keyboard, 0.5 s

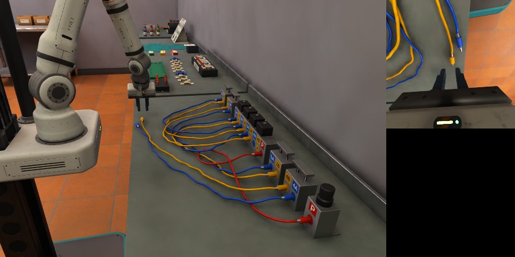R -217 461 1152, -6 94 34, -98 0 -17, 24. Base. Camera 1377, 0 44 90, 100 -1 0

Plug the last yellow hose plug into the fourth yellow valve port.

> a5 f8 s1 q1
